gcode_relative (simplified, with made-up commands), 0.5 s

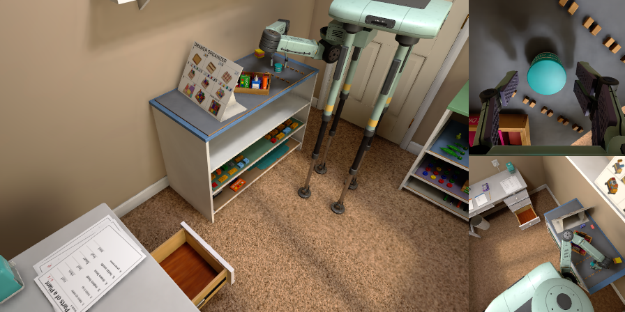R 553 -72 810, 0 0 -100, -89 -45 0, 76. Base. Camera -256 1574 1695, 42 -59 -69, -81 -58 1

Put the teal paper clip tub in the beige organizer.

G91 G1 X0.1 Y0.4 Z-4.6 A-0.2 B0.5 C0.0 S41.6
